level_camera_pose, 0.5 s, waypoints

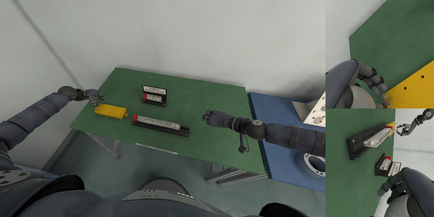R 251 540 344, 3 64 77, -100 0 4, 25, tips 15 19 124, 15 74 125, 7 44 74, -10 40 66, -22 39 59. L -413 602 491, -4 100 3, -23 2 -97, 16, tips 15 -31 124, 23 -62 125, 6 -62 125, -10 -40 66, -21 -39 59. Base. Head 7 54. Camera 651, 0 81 59, 100 0 0
R563635336503564577400500504025t500500500i500500500m500500500r500500500l500500500 L397651373496600503477502403016t500500500i500500500m500500500r500500500l500500500 B500500500 E500500

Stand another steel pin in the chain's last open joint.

Ri500501500m500500499r500500499 L397652373496600503477502403001t499493500i500509500m500510500r500500499
